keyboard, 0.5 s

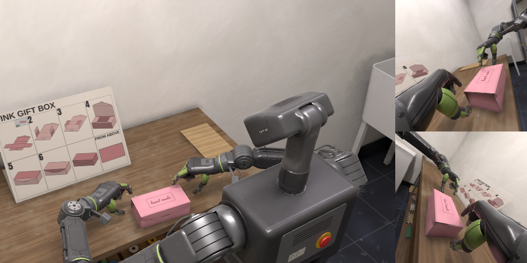R 13 1097 1157, -48 88 -2, -88 -48 -1, 45, tips 15 6 124, 15 87 126, 6 44 74, -10 40 66, -21 39 60. L -176 1098 1076, 46 80 39, -29 55 -78, 36, tips 15 -11 124, 15 -81 125, 6 -43 74, -10 -41 66, -22 -39 60. Base. Camera 1166, 3 60 80, 100 -5 0

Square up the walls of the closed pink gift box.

R> x1 L> a4 f2 s12 k10 q11 l14 x1 index 0 -4 0 middle 0 0 1 ring 0 0 1 little 1 0 0
